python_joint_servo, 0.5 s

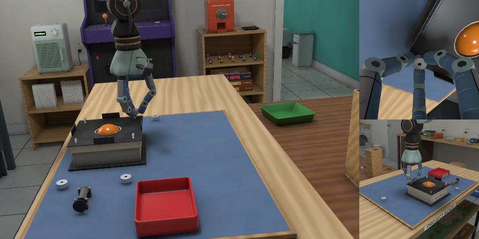R joints -10 30 90 -2 52 -168, 516 95 93, 0 0 -100, -100 1 0, 16, tips 0 -15 146, 14 8 146, -14 8 146. Torso joints 256. Base. Camera 583 -799 388, 4 94 -35, 100 -7 -6
arm.servo_j([-0.177, 0.516, 1.577, -0.028, 0.901, -2.935])
arm.gripper.move(0.016)
arm.move_thumb(0.000, -0.015, 0.146)
arm.move_index(0.014, 0.008, 0.146)
arm.move_middle(-0.014, 0.008, 0.146)
torso.move(0.256)
base.move(0.000, 0.000, 0.000)

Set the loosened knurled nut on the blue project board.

arm.servo_j([-0.209, 0.513, 1.496, -0.031, 0.983, -2.390])
arm.gripper.move(0.001)
arm.move_thumb(0.000, -0.007, 0.142)
arm.move_index(0.005, 0.002, 0.141)
arm.move_middle(-0.004, 0.002, 0.140)
